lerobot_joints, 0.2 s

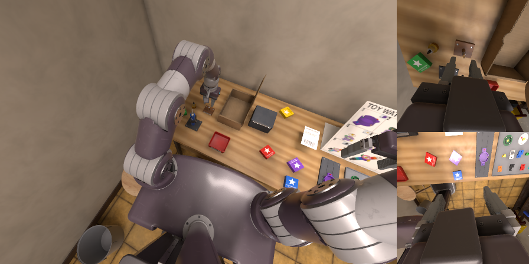R joints 42 2 15 107 0 56 -42, 307 -410 1152, 0 0 -100, 0 -100 0, 94. L joints -4 45 30 69 0 36 -1, 522 152 895, 0 0 -100, -9 -100 0, 34. Torso joints 776. Base. Head 20 64. Camera 0 20 1631, 40 15 -90, 35 -94 0
{"right_j1.pos": 41.9, "right_j2.pos": 2.2, "right_j3.pos": 15.1, "right_j4.pos": 107.0, "right_j5.pos": 0.0, "right_j6.pos": 55.8, "right_j7.pos": -42.0, "right_grip.pos": 100, "left_j1.pos": -4.5, "left_j2.pos": 45.2, "left_j3.pos": 30.2, "left_j4.pos": 68.7, "left_j5.pos": 0.3, "left_j6.pos": 35.6, "left_j7.pos": -0.8, "left_grip.pos": 37, "t1.pos": 776.4, "forward.pos": 0.0, "left.pos": 0.0, "turn_left.pos": 0.0, "pan.pos": 20.5, "tilt.pos": 64.4}

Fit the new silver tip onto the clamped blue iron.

{"right_j1.pos": 41.9, "right_j2.pos": 2.2, "right_j3.pos": 15.1, "right_j4.pos": 107.0, "right_j5.pos": 0.0, "right_j6.pos": 55.8, "right_j7.pos": -41.9, "right_grip.pos": 100, "left_j1.pos": -4.5, "left_j2.pos": 49.5, "left_j3.pos": 30.8, "left_j4.pos": 66.4, "left_j5.pos": 0.3, "left_j6.pos": 32.8, "left_j7.pos": -0.8, "left_grip.pos": 37, "t1.pos": 776.4, "forward.pos": 0.0, "left.pos": -0.1, "turn_left.pos": 0.0, "pan.pos": 20.3, "tilt.pos": 64.4}
